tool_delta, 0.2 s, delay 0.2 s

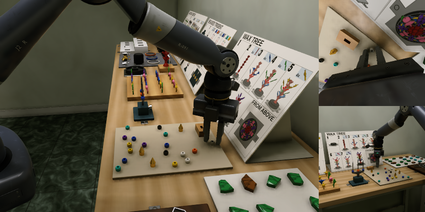R 146 391 609, 0 100 0, 89 1 -46, 24. Base. Camera 420, 0 43 90, 100 1 0

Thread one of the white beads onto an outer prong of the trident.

R500500508 B500500500
